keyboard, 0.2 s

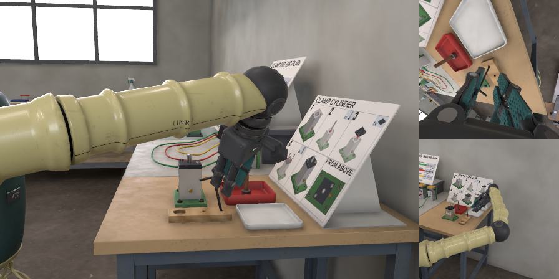R 42 208 760, -19 81 56, -65 32 -69, 30. Camera 315, 0 16 99, 100 -1 0

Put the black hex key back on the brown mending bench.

> a4 f14 s3 i7 e11 j6
